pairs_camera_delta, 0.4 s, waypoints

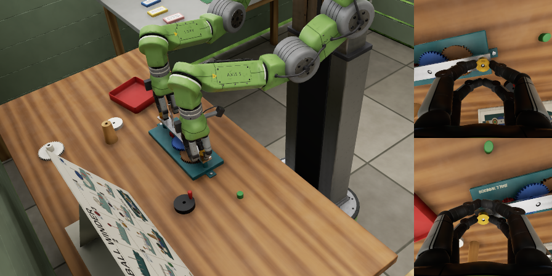R -122 -82 1401, 10 74 67, 37 59 -71, 0, tips 18 -8 142, 18 3 140, -18 17 146, -18 -17 146. L -26 46 1244, 9 74 67, 37 60 -71, 18, tips 19 16 146, 18 -17 146, -18 -6 142, -18 5 142. Base. Camera 1780, -10 -74 -67

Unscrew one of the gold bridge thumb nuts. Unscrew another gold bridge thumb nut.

R: position x=-12 y=-7 z=+7 rotation rx=-5.2 ry=-38.6 rz=-35.0 grip=+14 thumb thumb_x=+0 thumb_y=-8 thumb_z=+3 index index_x=+0 index_y=+11 index_z=+5 middle middle_x=+0 middle_y=-3 middle_z=-1 ring ring_x=+0 ring_y=+4 ring_z=-1 | L: position x=+11 y=+5 z=-8 rotation rx=-5.2 ry=-38.7 rz=-35.2 grip=-15 thumb thumb_x=+0 thumb_y=-18 thumb_z=-8 index index_x=+0 index_y=+25 index_z=-11 middle middle_x=+0 middle_y=+12 middle_z=-6 ring ring_x=+0 ring_y=-12 ring_z=-6 | base forward=+0 left=+0 turn_left=+0.0
